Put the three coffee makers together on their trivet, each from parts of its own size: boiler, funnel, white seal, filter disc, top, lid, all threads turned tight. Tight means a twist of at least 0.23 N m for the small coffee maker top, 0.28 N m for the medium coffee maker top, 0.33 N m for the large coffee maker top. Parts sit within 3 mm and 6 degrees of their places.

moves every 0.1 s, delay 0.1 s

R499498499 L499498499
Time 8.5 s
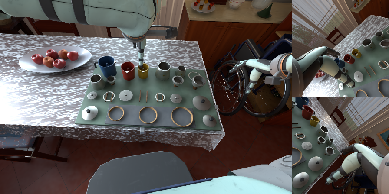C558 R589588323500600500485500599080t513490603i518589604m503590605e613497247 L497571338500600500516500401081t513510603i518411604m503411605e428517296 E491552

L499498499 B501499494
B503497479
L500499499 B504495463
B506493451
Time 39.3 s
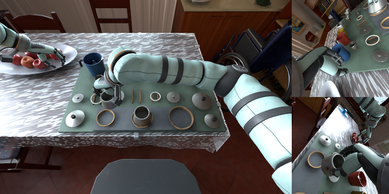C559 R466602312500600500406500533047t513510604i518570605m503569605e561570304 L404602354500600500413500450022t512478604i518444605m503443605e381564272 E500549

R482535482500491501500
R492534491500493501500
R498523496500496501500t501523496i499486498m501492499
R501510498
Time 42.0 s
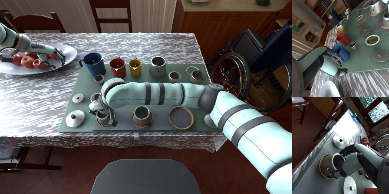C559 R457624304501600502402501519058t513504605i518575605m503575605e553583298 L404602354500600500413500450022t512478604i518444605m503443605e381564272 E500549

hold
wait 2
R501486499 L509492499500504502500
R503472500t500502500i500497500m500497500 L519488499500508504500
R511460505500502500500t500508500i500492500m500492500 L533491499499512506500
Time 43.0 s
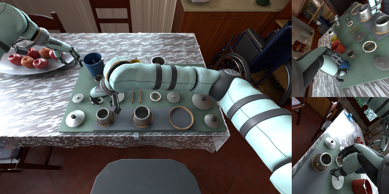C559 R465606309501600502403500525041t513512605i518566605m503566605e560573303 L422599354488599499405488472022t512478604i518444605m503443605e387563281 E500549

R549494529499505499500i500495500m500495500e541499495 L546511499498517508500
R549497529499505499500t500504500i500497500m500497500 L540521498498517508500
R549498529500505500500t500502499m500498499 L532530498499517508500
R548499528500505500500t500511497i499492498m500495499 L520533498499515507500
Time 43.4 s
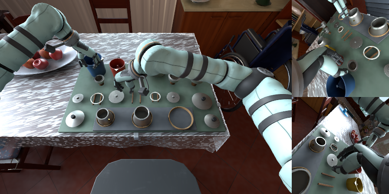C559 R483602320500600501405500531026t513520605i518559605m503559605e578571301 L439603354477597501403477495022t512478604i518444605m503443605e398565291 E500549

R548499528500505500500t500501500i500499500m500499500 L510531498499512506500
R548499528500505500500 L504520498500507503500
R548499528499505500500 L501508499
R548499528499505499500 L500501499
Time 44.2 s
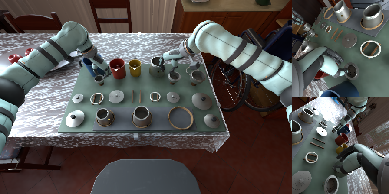C559 R528602347500600500411500546021t513522605i518556605m503556605e604567290 L447619354468595505407468516022t512478604i518444605m503443605e406571294 E500549

R523508513501503500500
R511506506501502499500
R503501501
hold
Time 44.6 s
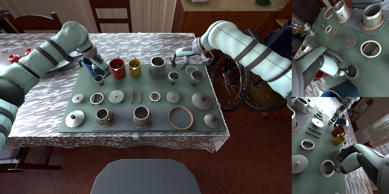C559 R539605354499600500413500550021t513522605i518556605m503556605e606568288 L446619354468595505407468516022t512478604i518444605m503443605e405571294 E500549

hold
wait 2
L500499498
R499499499 L499499498
hold
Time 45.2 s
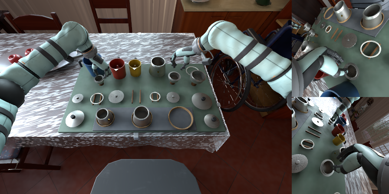C559 R539605354500600500413500550021t513522605i518556605m503556605e606568288 L446619354468595505407468516022t512478604i518444605m503443605e405571293 E500549

R499498499
hold
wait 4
L500504499500501500500
L500511499
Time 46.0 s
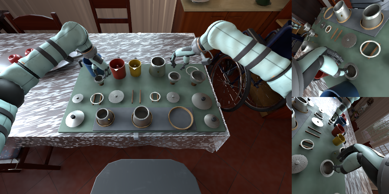C559 R539605354500600500413500550021t513522605i518556605m503556605e606568288 L446619354468595505407468516022t512478604i518444605m503443605e405571293 E500549

L500516499
L500517498
L500512498
L500505499
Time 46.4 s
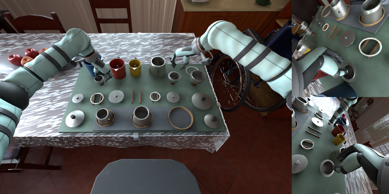C559 R539605354500600500413500550021t513522605i518556605m503556605e606568288 L446626354468595505407468517022t512478604i518444605m503443605e407575293 E500549

L500501499
hold
hold
Lt500497500i500503500m500503500
Lt500495500i500505500m500505500
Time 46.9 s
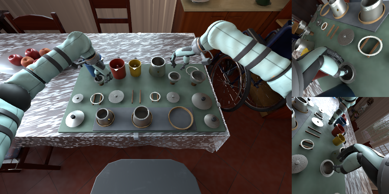C559 R539605354500600500413500550021t513522605i518556605m503556605e606568288 L446627354468595506407468517022t512478604i518444605m503443605e407576293 E500549

Lt500495500i500505500m500505500
Lt500495500i500506500m500505500
Lt500496500i500506500m500505500
Lt500496500i500506500m500505500
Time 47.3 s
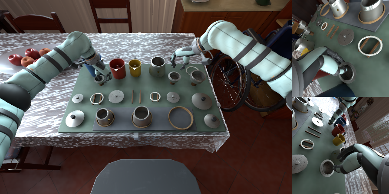C559 R539605354500600500413500550021t513522605i518556605m503556605e606568288 L446627354468595506407468517010t513472604i518450606m503449605e407576293 E500549

Lt500496500i500506500m500505500
Lt500495500i500506500m500506500
Lt500495500m500505500
Lt500497499i500504498m500501499
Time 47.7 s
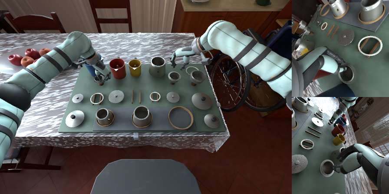C559 R539605354500600500413500550021t513522605i518556605m503556605e606568288 L446627354468595506407468517001t512469605i518455606m503455606e407576293 E500549

Lt501490496i499507497m500501498
Lt502484493i499510496m501503497
Lt503482493i499509496
L500497499t504483493
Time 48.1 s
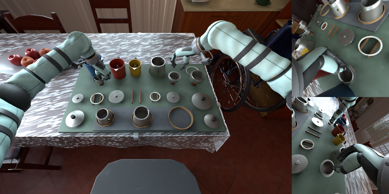C559 R539605354500600500413500550021t513522605i518556605m503556605e606568288 L446627354468595506407468517000t511469604i518458605m503457604e407576293 E500549

L500492499m500504498
L500486498
L500480498500498500500
L500475496500496500500
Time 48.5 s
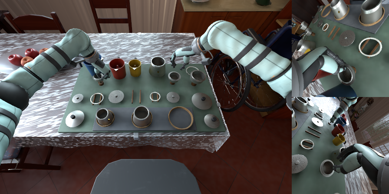C559 R539605354500600500413500550021t513522605i518556605m503556605e606568288 L446624353468595505407468516000t511468604i518459605m504457604e406574293 E500549

L504467486500494500500
L508462475500491500500
L512470463500489500500
L515481453499488500500t506484494m500503499
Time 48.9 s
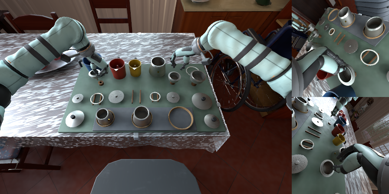C559 R539605354500600500413500550021t513522605i518556605m503556605e606568288 L449610346467594503406467505000t511468604i518459605m504457604e400568291 E500549

L516491448499488500500
L517497446499489500500
L517499447499489499500
L517501448499489499500
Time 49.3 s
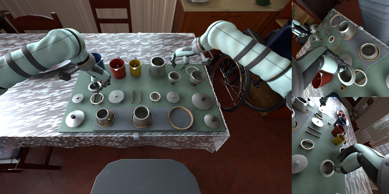C559 R539605354500600500413500550021t513522605i518556605m503556605e606568288 L455607327467594498406467491000t512468604i518459605m503457604e390564284 E500549

L515506455498490499500
L512510464498491499500
L506508480
L502505493499498500500
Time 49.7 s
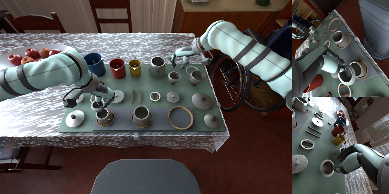C559 R539605354500600500413500550021t513522605i518556605m503556605e606568289 L462610306468595492409467476000t512468604i518459605m503457604e386564280 E500549

hold
L500499499500500500500
hold
hold
Lt506483493
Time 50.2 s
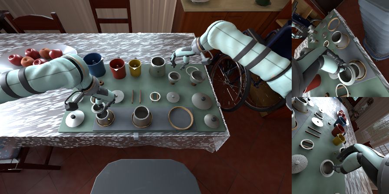C559 R539605354500600500413500550021t513522605i518556605m503556605e606568288 L462611306468594491409467475000t512468604i518459605m503457604e386565279 E500549

hold
hold
L501509498504500501500e502512498
L501518496508500503500
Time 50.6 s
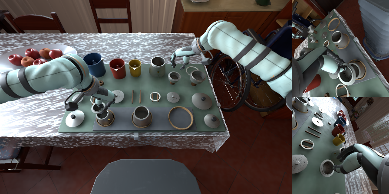C559 R539605354500600500413500550021t513522605i518556605m503556605e606568288 L462612306468594492409467475000t512468604i518459605m503457604e386565279 E500549

L501517495507500503500
L501513496505500502500
L500509497503500501500
L500504498t505487495i499505498m500502499
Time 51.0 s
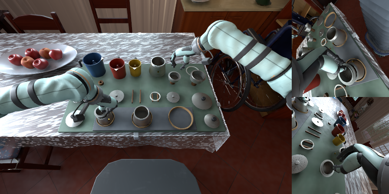C559 R539605354500600500413500550021t513522605i518556605m503556605e606568288 L462618305465594500410466472000t512468604i518459605m503457604e387571278 E500549

Lt502496499i500502500m500501500
Lt500501500i500499500m500499500
Lt500501500i500498501m500498500
Lt500501500i500498501m500497500
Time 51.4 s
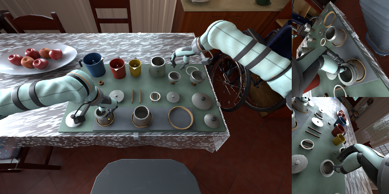C559 R539605354500600500413500550021t513522605i518556605m503556605e606568289 L462620305465594501410466472000t512470604i518458605m503457604e387572277 E500549

Lt500502500i500497501m500497500
Lt501505500i500491501m500494501
Lt501509500i500483501m500490501
Li500483499
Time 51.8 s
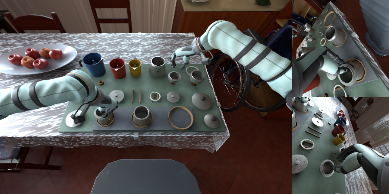C559 R539605354500600500413500550021t513522605i518556605m503556605e606568289 L462620305465594501410466472007t512474605i518456606m503452605e387572277 E500549

Lt500503500i500485497
Lt500498500i500495498
Li500501500m500499500
Li500504501
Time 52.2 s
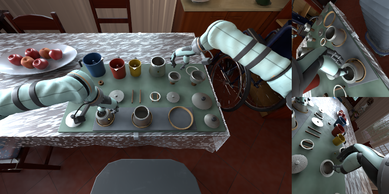C559 R539605354500600500413500550021t513522605i518556605m503556605e606568288 L462620304465594501410466472023t513479605i518441604m503445605e387572277 E500549

hold
hold
hold
R498495500499497498500 L500486499501500499500
R495493501498494496500 L499473500501499497500t500503500i500497500m500497500
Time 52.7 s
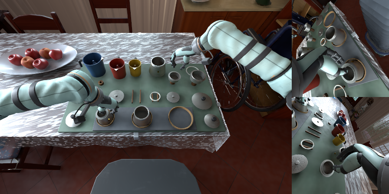C559 R539605354500600500413500550021t513522605i518556605m503556605e606568288 L462620305465594501410466472020t513477605i518444605m503445605e387572277 E500549

R489495502498491493500 L493461506500495493500t500509500i500492500m500491500
R484499504498488491500 L486455514500493490500t500514500i500487500m500486500
R486506504497487490500 L477464525501492488500t500517500i500484500m500484500
R490513502497487490500 L469477534501491487500t500518500i500482500m500483500e483492476
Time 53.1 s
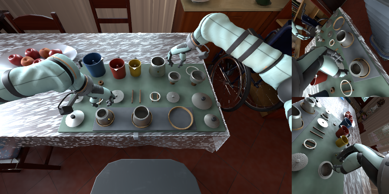C559 R536604355508600498409508540021t513522605i518556605m503556605e599565294 L460607307472596501409473467030t513482605i518439605m503439605e381562275 E500549

R494516501498486490500 L464488540501491487500t500516500i500484500m500485500e488503478
R496516500498487490500 L465497540501491488500m500490500e492508483
R498514499497489491500 L472505531501493490500e496509489
R499512499498490493500 L481510520501495493500
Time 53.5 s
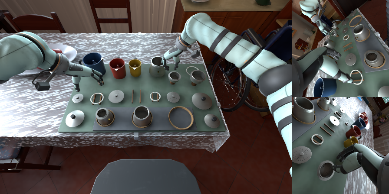C559 R532611357525597496405526517021t513522605i518556605m503556605e589565300 L446599324493600499411493454074t512504605i518417605m503418605e376561265 E500549

R500508499499494496500 L491506510502497497500
R501504499
R501501498 L501499499
L501499499500500500500
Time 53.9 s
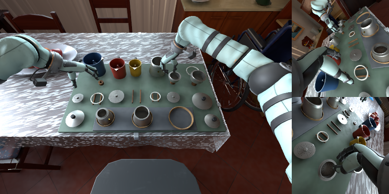C559 R532615357532595496406532507021t513522605i518556605m503556605e585566301 L441602330500600500413500450077t512505605i518416605m503416605e375563263 E500549

hold
hold
hold
hold
R502498499 L502498499
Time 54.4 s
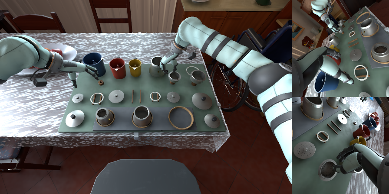C559 R532615357532595497406532508021t513522605i518556605m503556605e584566301 L441602330500600500413500450077t513505605i518416605m503416605e375563263 E500549

hold
hold
hold
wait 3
R501505498
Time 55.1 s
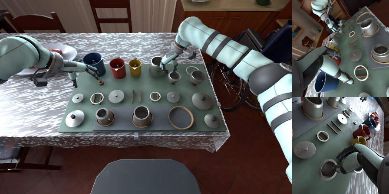C559 R532615357532595497406532508021t513522605i518556605m503556605e585566301 L441602330500600500413500450077t513505605i518416605m503416605e375563263 E500549

R500512498
R500517498
R501518499
R501512499501500500500
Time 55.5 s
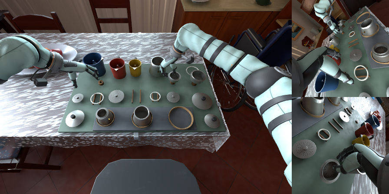C559 R532622356532595496406533508021t513522605i518556605m503556605e584569300 L441602330500600500413500450077t513505605i518416605m503416605e375563263 E500549

R501506498
hold
hold
R500498499
Rt500505500i500495500m500495500
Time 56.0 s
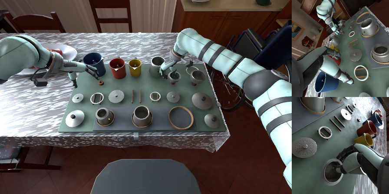C559 R532625356532595497406533508021t513522605i518556605m503556605e584571300 L441602330500600500413500450077t513505605i518416605m503416605e375563263 E500549

hold
Ri500494500m500495500
Rt500505500i500494500m500495500
Rt500504500i500494500m500495500
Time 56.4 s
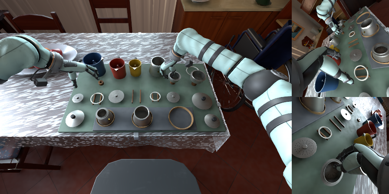C559 R532625356532595497406532508011t513527605i518551606m503551605e584571300 L441602330500600500413500450077t513505605i518416605m503416605e375563263 E500549

Rt500505500i500494500m500495500
Rt500505500i500494500m500495500
Rt499505500m500495500
Rt500502499m500499499
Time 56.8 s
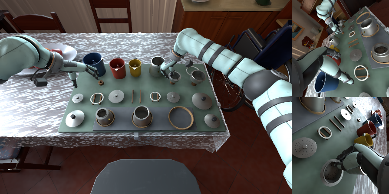C559 R532624356532595497406532508001t513532605i518545606m503545606e584571300 L441602330500600500413500450077t513505605i518416605m503416605e375563263 E500549

Rt501507497i499494497m500499498
Rt502513495i499490496m500497498
Rt502517493i498489495m500496498
hold
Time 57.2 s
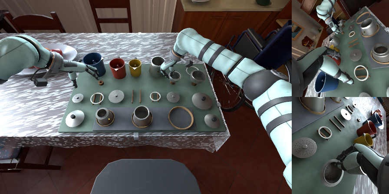C559 R532625356532595497406532508000t513533604i518543605m503544605e584571300 L441602330500600500413500450077t513505605i518416605m503416605e375563263 E500549

R501495499
R501489499i500488495
R501485499
R501483499
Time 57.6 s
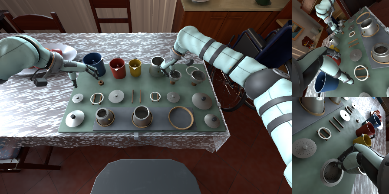C559 R532622356532595497406532508000t512534604i515543605m503543604e584570300 L441602330500600500413500450077t513505605i518416605m503416605e375563263 E500549

R500479498500502500500
R498471496500504500500
R492466489500506500500
R483464478499508500500
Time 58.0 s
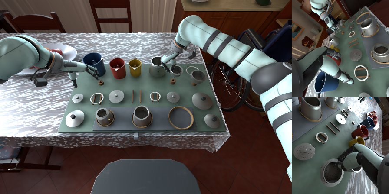C559 R532613356532595497406532511000t512534604i515543605m503543604e586565301 L441602330500600500413500450077t513505605i518416605m503416605e375563263 E500549

R476470469499509500500
R471480463500509500500
R468490460500509500500
R466496459499509501500
